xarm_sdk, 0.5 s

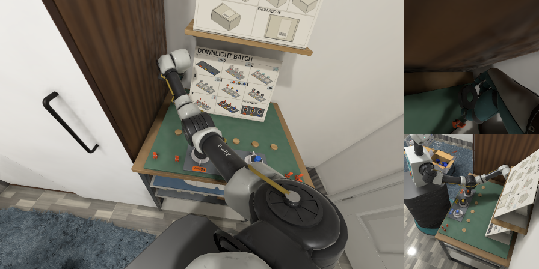R 711 -470 66, -4 -33 -94, 100 -5 -3, 34, tips 15 14 124, 15 82 125, 6 44 66, -10 41 58, -21 40 53. Base. Head -43 42. Camera 139 -61 490, 42 -50 -76, -67 -73 12
arm.set_servo_cartesian([711.2, -470.3, 66.4, -178.4, 19.4, 87.9])
arm.set_gripper_position(301)
arm.move_thumb(14.8, 13.8, 124.4)
arm.move_index(15.2, 81.8, 125.3)
arm.move_middle(6.5, 43.6, 65.7)
arm.move_ring(-9.8, 40.6, 57.8)
arm.move_little(-21.4, 39.9, 52.6)
base.move(0.0, 0.0, 0.0)
head.move(-42.9, 41.9)

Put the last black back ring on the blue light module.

arm.set_servo_cartesian([684.1, -432.9, 130.5, -178.6, 17.8, 96.8])
arm.set_gripper_position(172)
arm.move_thumb(15.9, 32.1, 121.4)
arm.move_index(16.1, 63.9, 123.3)
arm.move_middle(6.5, 44.6, 62.6)
arm.move_ring(-9.8, 41.5, 56.4)
arm.move_little(-21.2, 40.4, 51.5)
